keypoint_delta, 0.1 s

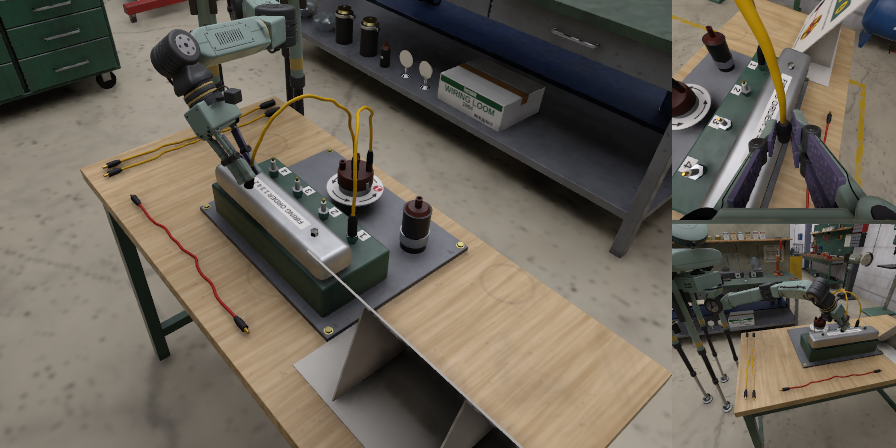R -162 647 866, 51 75 -42, -52 -12 -84, 18. Base. Camera 864, 1 67 74, 100 -1 0

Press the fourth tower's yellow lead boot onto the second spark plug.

R553492510493491473508497505 B500500500
